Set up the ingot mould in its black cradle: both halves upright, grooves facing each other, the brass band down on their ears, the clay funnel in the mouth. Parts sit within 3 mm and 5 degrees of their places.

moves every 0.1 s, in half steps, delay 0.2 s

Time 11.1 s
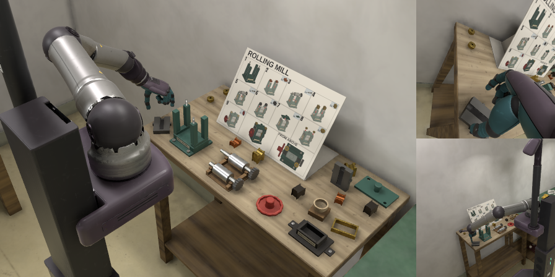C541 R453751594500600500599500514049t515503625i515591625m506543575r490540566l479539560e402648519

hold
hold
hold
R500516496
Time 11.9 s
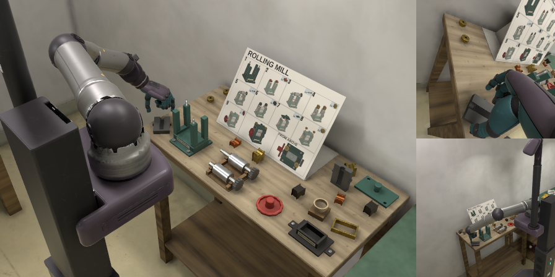C541 R453756594500600500600500502049t515503625i515591625m506543575r490540566l479539560e404653520

R500550496
R500532498
R500518496
hold
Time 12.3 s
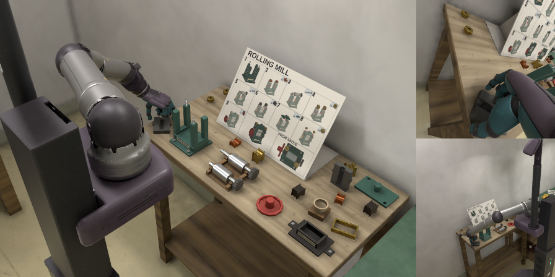C541 R453765594500600500600500501049t515503625i515591625m506543575r490540566l479539560e406661521

hold
hold
Rt500504500i500494500
hold
Rt500504500i500494500
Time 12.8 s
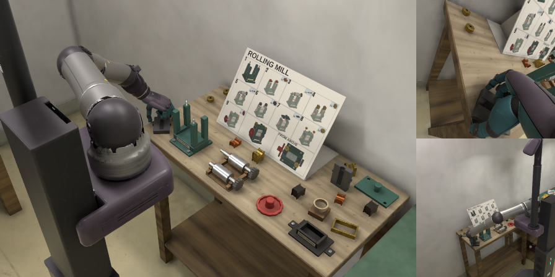C541 R453767594500600500600500501049t515503625i516591625m506543575r490540566l479539560e407663521

Rt500504500i500494500
Rt500504500i500494500
Rt500504500i500494500
Rt500504500i499500500
hold
Rt500504500
Rt500504500
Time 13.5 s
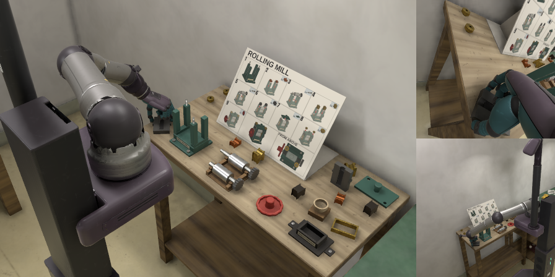C541 R453767594500600500600500501039t515510624i515584625m506543575r490540566l479539560e407663521

Rt500504500i500499500
Rt500504500
hold
Rt500502500i501496500m500500499
Rt500509499i501489500m500500497r500501498l500500498
Rt501515498i502483499r500500497l500500497
R500496498t501517498i501483499m500500497r500500497
R500480500t501518498i501482498m500500497r500500497l501500497
R500462506m500500497r500500497
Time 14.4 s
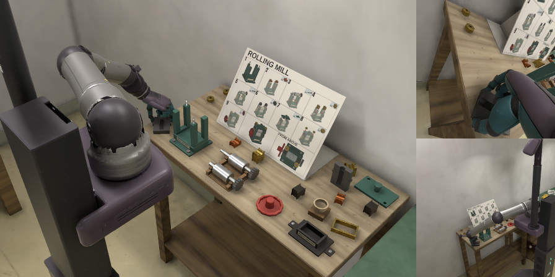C541 R453767594500600500600500501035t515513624i515583625m506543572r490540564l479539557e407662521

R499442514m500500497r500500497l500500498
R498430520m500500497r500500497l500500498
R499426514
R502428500m500500497r500501497l500501498
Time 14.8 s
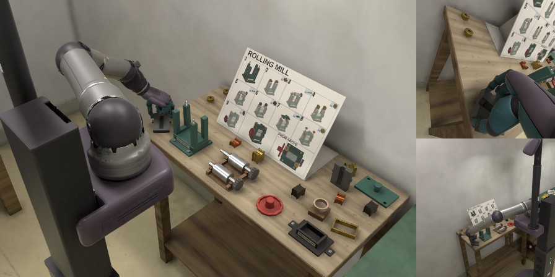C541 R453762595500600500600500501035t515513624i515583625m506544568r491540561l479539555e406660521

R502440476
R502456454
R500474452m500501498r499501499l500501499
R499486460
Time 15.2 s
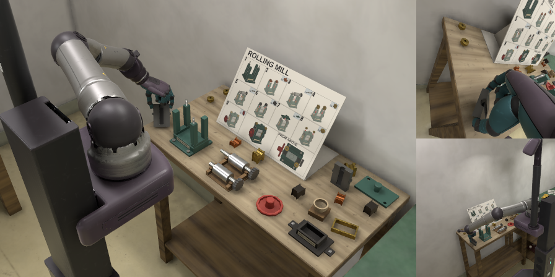C541 R453752595500600500600500501035t515513625i515582625m506544565r491541558l479540552e405652521

R500494476
R500500482r500501499l500501499
R500500482
R500498474
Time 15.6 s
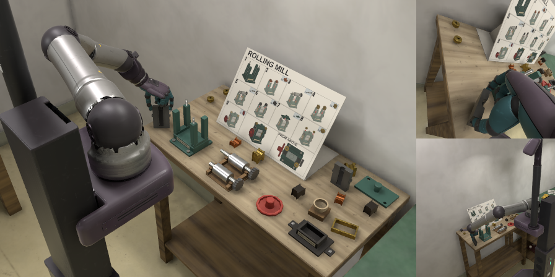C541 R453750589500600500600500501036t515513625i515582625m506545563r490541557l478541552e401647518

R499498470
R499500468
R500500476
hold
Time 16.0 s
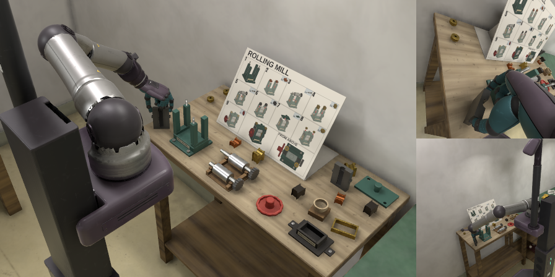C541 R453750586500600500600500501036t515513625i515583625m506545563r490542556l478542551e399645517

hold
hold
R500500494
R501502490
hold
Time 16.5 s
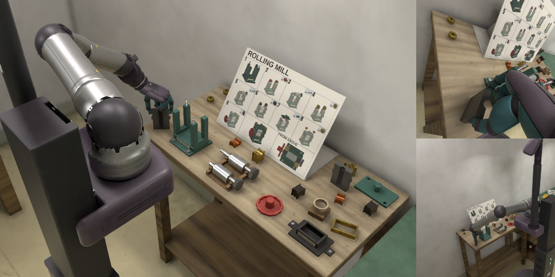C541 R453750584500600500600500501036t515513625i515582625m506545563r490542556l478542551e398644516

hold
R500500496
hold
hold
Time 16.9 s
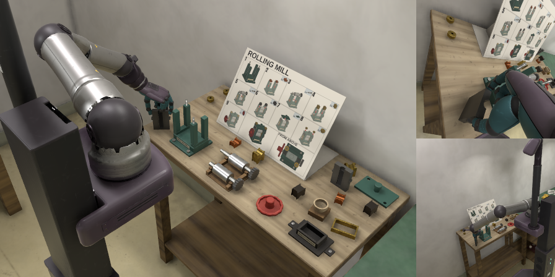C541 R453750583500600500600500501036t515513625i515582625m506545563r490542556l478542551e398644516

R500496498
hold
hold
hold
R500496498
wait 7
R500498496t500514498i501486499r500501500
Rt500505500i501495500
Rt500499500i500501500r500499500
Rt500497500i500503500r500499500
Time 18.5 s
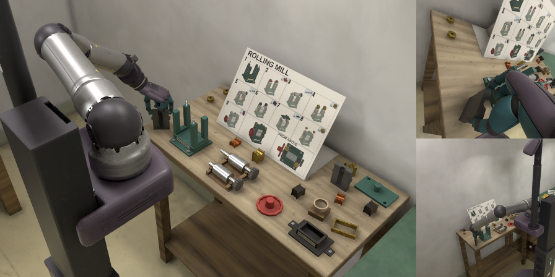C541 R453750583500600500600500501036t515513625i515583625m506545563r490543556l478542551e398644516

Rt500496500i500505500
Rt500492500i500508500m500499504r500498502l500499501
Ri500504500m500499507r500499506l501498505
Rt500496500m500499507l500498504
Rm500500506r500500504l501498504
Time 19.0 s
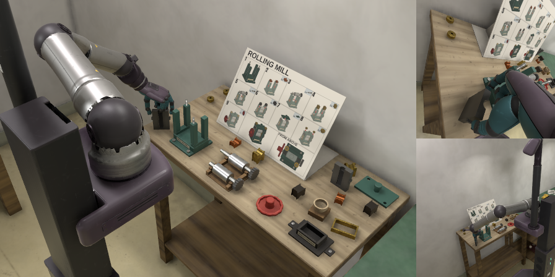C541 R453750583500600500600500501044t515507625i515589625m506544564r490541557l478542551e398644516

R500504500m500500504r500500502l501498503
R500508500m500500503r500500502
R500510500r500500502l500500502
R500506498500502500500r500500502
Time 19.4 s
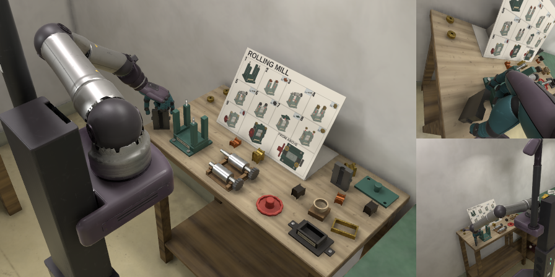C541 R453750583500600500600500501048t515503625i515590625m506543573r490540563l479539557e398644516

Rr500500502
Rl500501501
hold
hold
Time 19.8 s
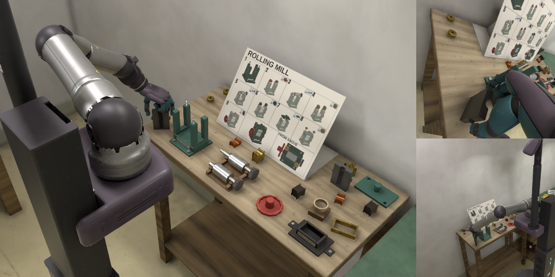C541 R453752584500600500600500500048t515503625i515590625m506543574r490540565l479538559e398645516

Rt500504500i500495500
hold
Ri500495500
Rt500503500i500495500
Rt500503500i500495500
